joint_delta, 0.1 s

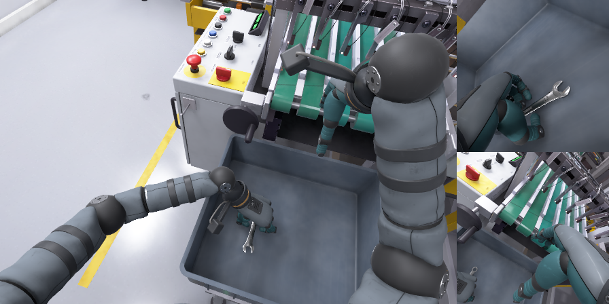R joints 91 27 -36 84 50 -116 32, 520 -171 372, 0 0 -100, 100 0 0, 96, tips 15 -12 123, 21 106 124, 4 106 125, -13 107 122, -28 104 102. L joints 56 7 -69 70 76 -61 -40, 432 -109 -1, 0 0 -100, 1 100 0, 16, tips 17 -25 106, 17 -68 107, 6 -44 74, -10 -40 66, -22 -39 59. Torso joints 499. Camera 175 -81 710, 56 14 -82, 29 -96 4

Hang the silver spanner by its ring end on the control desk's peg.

R501500500498500500499500 L497500498497499502497493t500495500i500504501m500500500r499500500l500500500
